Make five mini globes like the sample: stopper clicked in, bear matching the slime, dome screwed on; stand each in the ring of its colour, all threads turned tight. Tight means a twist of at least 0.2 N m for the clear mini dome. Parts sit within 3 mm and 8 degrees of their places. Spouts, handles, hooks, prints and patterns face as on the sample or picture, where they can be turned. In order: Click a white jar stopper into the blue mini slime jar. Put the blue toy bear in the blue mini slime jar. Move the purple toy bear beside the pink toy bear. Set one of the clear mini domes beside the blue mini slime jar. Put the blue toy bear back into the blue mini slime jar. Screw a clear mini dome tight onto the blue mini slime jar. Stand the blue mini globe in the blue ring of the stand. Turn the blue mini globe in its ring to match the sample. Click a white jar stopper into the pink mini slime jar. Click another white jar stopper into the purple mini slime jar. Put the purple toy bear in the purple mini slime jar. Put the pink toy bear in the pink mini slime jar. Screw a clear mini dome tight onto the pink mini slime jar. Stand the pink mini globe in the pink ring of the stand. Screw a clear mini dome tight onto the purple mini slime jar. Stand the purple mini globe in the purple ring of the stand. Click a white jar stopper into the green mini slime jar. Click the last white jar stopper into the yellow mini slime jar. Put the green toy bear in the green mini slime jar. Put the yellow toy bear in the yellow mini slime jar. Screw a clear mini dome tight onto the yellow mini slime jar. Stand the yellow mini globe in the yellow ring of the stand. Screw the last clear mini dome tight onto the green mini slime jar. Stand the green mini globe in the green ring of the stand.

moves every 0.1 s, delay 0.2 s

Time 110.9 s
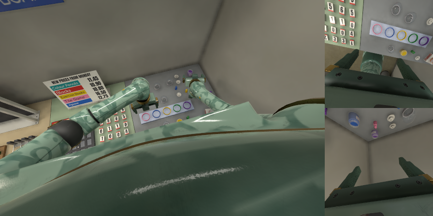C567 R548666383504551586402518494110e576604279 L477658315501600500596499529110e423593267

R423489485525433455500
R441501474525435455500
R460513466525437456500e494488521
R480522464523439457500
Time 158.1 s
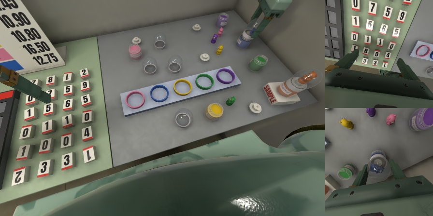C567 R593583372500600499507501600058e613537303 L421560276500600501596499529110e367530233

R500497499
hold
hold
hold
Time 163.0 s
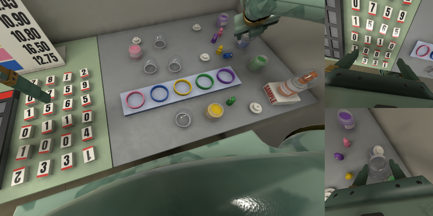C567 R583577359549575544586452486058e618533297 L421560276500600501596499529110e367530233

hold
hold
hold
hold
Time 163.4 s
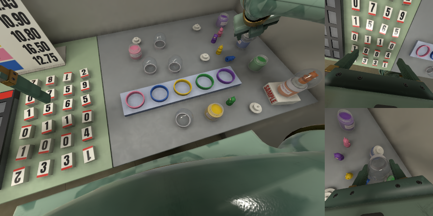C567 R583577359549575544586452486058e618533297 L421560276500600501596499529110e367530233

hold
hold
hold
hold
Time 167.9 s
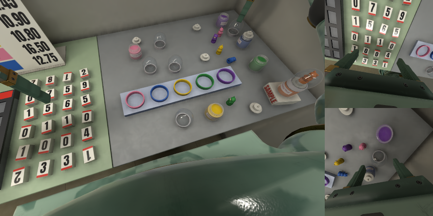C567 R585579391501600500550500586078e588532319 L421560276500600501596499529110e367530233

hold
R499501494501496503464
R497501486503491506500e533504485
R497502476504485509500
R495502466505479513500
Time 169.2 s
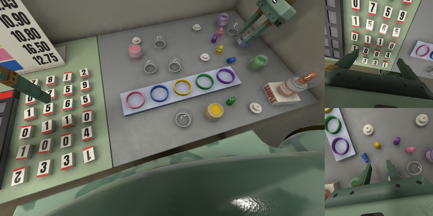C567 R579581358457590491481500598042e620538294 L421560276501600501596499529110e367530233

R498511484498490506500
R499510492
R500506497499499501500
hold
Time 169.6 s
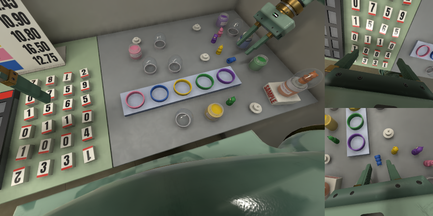C567 R577585348449583479463500593042e624539289 L421560276501600501596499529110e367530233

hold
hold
R500501500499498503500
R500503500498497506500
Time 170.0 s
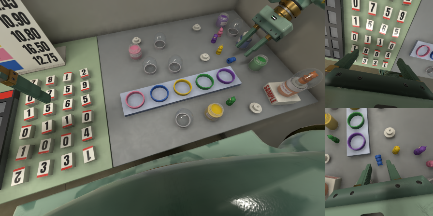C567 R577587348448583479462500593042e624540289 L421560276500600501596499529110e367530233

R497508499497496507500
R494511497497497505500
R491513495498498503500
R489514494
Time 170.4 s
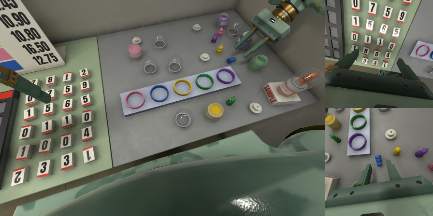C567 R577589347443578474458500591042e622541291 L421560276500600501596499529110e367530233

R491512494
R493509496
R495506497
hold
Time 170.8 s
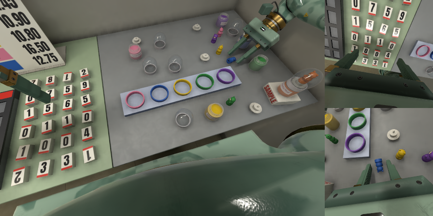C567 R573594345442577472457501590042e622543291 L421560276500600501596499529110e367530233

R499501499
hold
hold
hold
R500499500500500500460
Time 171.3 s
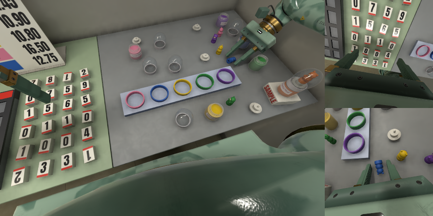C567 R571596345442577472457501590042e622544291 L421560276500600501596499529110e367530233

R500499500500500500460
R500499500500500500460
hold
R501497499
R501491499
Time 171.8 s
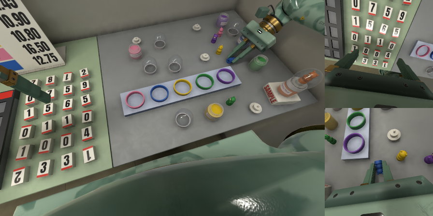C567 R571596345442577472457501590020e622544291 L421560276500600501596499529110e367530233

R500483500
R500474500
R499470500500500499500
R499469501501500498500
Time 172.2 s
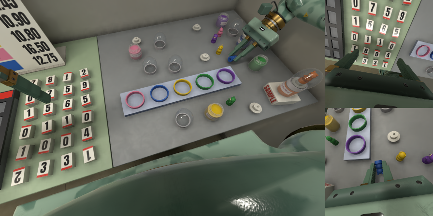C567 R572593345442577472457501590020e622543291 L421560276500600501596499529110e367530233

R496477503504500492500
R491486507508500484500e495491509
R487495511511500477500
R485499514513500472500
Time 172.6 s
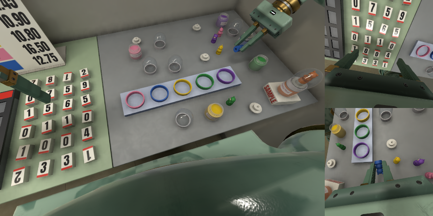C567 R571581346446580474458501591020e622540291 L421560276500600501596499529110e367530233

R485502515515500470500
R485501516516500469500
R485500516515500469500
R485498516515500469500
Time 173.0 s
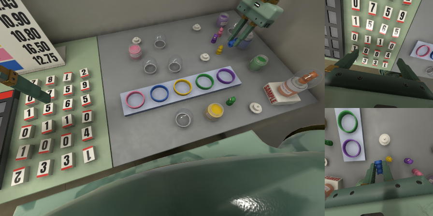C567 R565580351481598490457501590020e617538298 L421560276500600501596499529110e367530233

R485498516515500469500
R485497515515500469500
R484496515515500469500
R483494515515500470500e449473524
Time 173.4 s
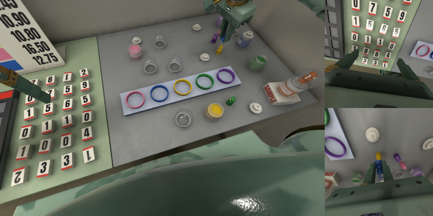C567 R559580358525596511457501591020e604535310 L421560276500600501596499529110e367530233

R484496513514500472500e448467519
R487499511512500476500e449473514
R492509507509500483500e461489509
R496518504505500491500
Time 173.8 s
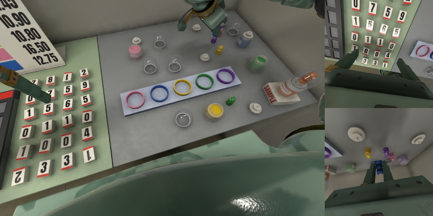C567 R553578364559576528457500590020e583525320 L421560276500600501596499529110e367530233

R499526501
R500528499500500499500
R500524499
R500518499
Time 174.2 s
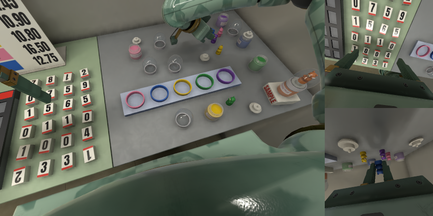C567 R550585367574558535458499591020e571526323 L421560276500600501596499529110e367530233

R500511499
hold
hold
hold
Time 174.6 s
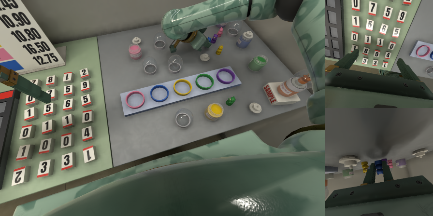C567 R550593367574557535458500591020e570531324 L421560276500600501596499529110e367530233

R500500499
R501502500
R501504500
R500504500
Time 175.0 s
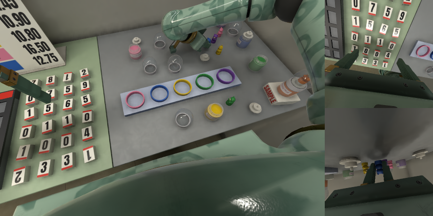C567 R549594367574558535458500591020e570531324 L421560276500600501596499529110e367530233

R500504499
R500504499
R500504499
R500499499
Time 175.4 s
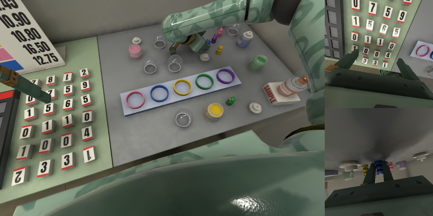C567 R550596367574557535458500591020e570533324 L421560276501600501596499529110e367530233

hold
hold
hold
R500500500
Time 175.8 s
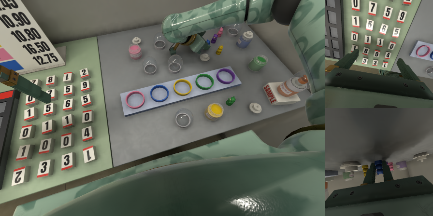C567 R550596367574558535458500591020e570533324 L421560276500600501596499529110e367530233

hold
R500500500500500500520
hold
hold
hold
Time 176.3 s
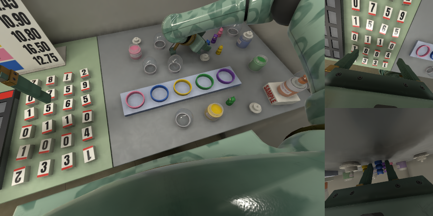C567 R550596367574557535458500591034e570533324 L421560276500600501596499529110e367530233

hold
R498496499
R495493498499499500500
R491488495499499501500
R488484493499500502500
R489482494497500506500
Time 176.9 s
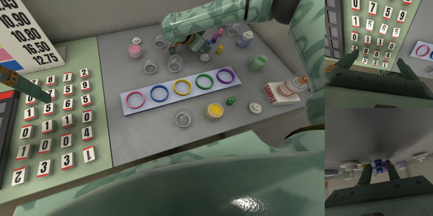C567 R549595367574558535457500590040e569532324 L421560276500600501596499529110e367530233

R494482497494500513500
R501483500490500520500
R506484502488500526500
R508488503486500529500
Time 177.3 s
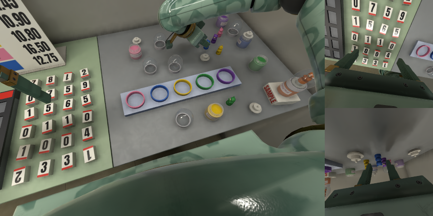C567 R545588365568566532457500590040e572527323 L421560276501600501596499529110e367530233

R509494504486500530500
R508501504486500529500
R507505503486500528500
R506505502489500523500
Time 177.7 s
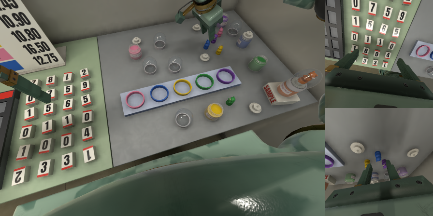C567 R547583366536592517457500590040e589529319 L421560276501600501596499529110e367530233

R504504501492500517500
R502502500496500509500
hold
R500499500500500501500
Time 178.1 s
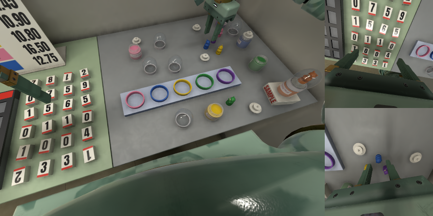C567 R549585367503600501457500590040e598534314 L421560276501600501596499529110e367530233

hold
hold
R500511499500500499503
R499522499
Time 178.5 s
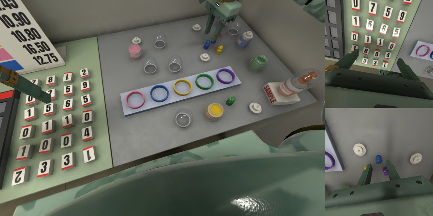C567 R550585367499600500457500590040e598534314 L421560276500600501596499529110e367530233

R499526499
R500522499
R500515499
R500510500
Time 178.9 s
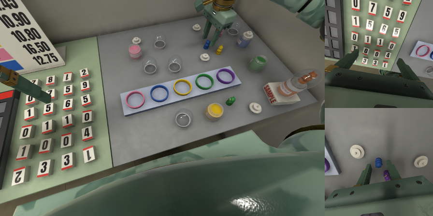C567 R549593367500600499457501590043e598538314 L421560276501600501596499529110e367530233

hold
hold
R500499499
hold
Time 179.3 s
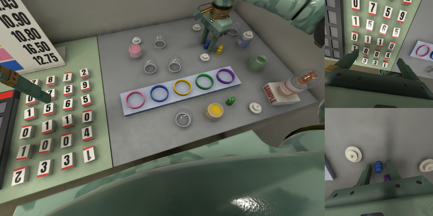C567 R549598367500600499457501590043e598540314 L421560276500600501596499529110e367530233

R500500499500500500460
R500500500500500500460
R500499500500500500460
hold
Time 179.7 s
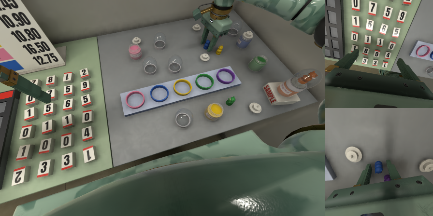C567 R549598367500600499457501590041e598540314 L421560276500600501596499529110e367530233

R501498499
R502494499500499500500
R503486500500496500500
R508476501500489500500
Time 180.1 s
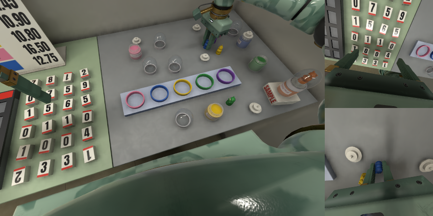C567 R549598367500600499457501590020e598540314 L421560276500600501596499529110e367530233

R514468501500480500500
R523467501500469500500
R529471502500460500500
R534478503500453500500
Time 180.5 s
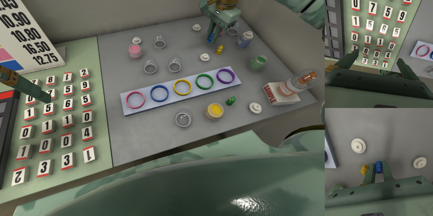C567 R552591367500600499447501585020e600537313 L421560276501600501596499529110e367530233

R535485503500450500500
R536489503500449500500
R537490503500448500500
R537493503500447500500
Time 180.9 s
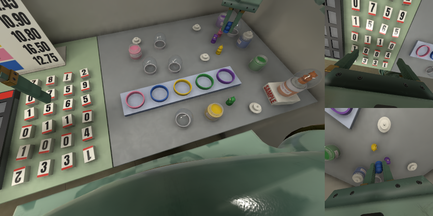C567 R566579369500600499405500532020e605536309 L421560276501600501596499529110e367530233

R537496503500448499500
R535499503501450499500
R532502502501454500500
R525504501500464500500
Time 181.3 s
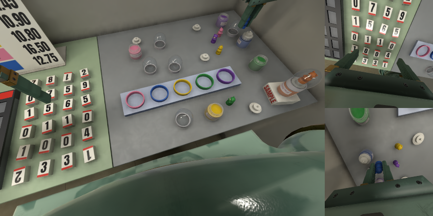C567 R581576370500600499409500458020e609538306 L421560276501600501596499529110e367530233

R517504501500476500500
R508502501500488500500
hold
R500499499500499499500
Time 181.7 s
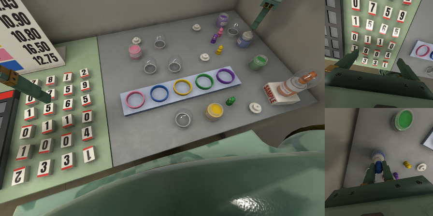C567 R592578371500600499442499418020e611541304 L421560276501600501596499529110e367530233

hold
hold
R498505501
R497511501
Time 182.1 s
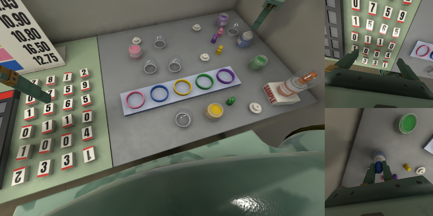C567 R593578371501600499446500416020e611541304 L421560276500600501596499529110e367530233

R497513501
R499509500501500501500
R499506499
R500503499
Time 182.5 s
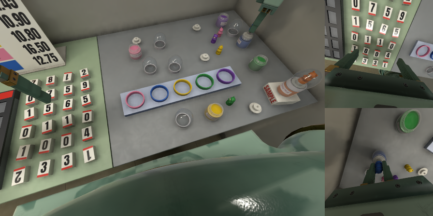C567 R592581371501600499446500416020e611542304 L421560276500600501596499529110e367530233

R500502499
hold
hold
R500500500499500500540
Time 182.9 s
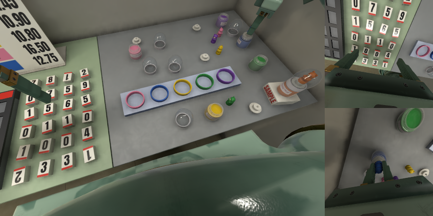C567 R592583371500600500446500416020e611543303 L421560276501600501596499529110e367530233

R500500500499500500540
R500500500500500500537
hold
hold
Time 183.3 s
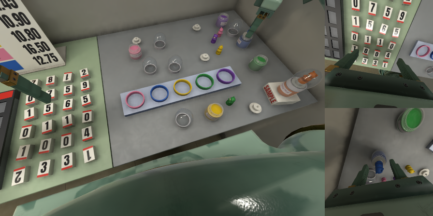C567 R592584371500600499446499416060e611543303 L421560276500600501596499529110e367530233

hold
hold
hold
hold
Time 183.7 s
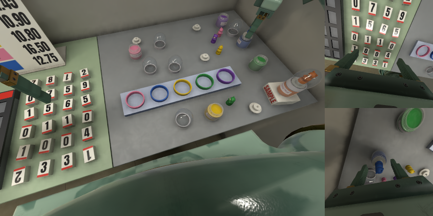C567 R592584371500600500446500416078e611543303 L421560276500600501596499529110e367530233

hold
R499498501500504500500
R498496505500510500500
R496494511500521500500
R494491518500533500500
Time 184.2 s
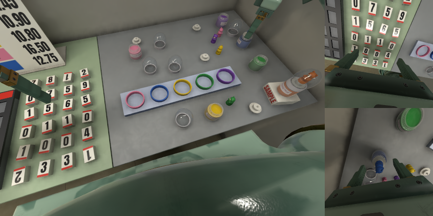C567 R591583372500600499442500418078e611543304 L421560276500600501596499529110e367530233

R492491523500542500500
R491492525500546500500
R491494526500547499500
R491496525501546499500
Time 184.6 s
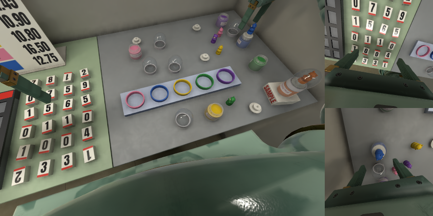C567 R589580380500600499410499456078e604541310 L421560276500600501596499529110e367530233

R492497521501539499500
R495498515501529500500
R497499509501517500500
hold
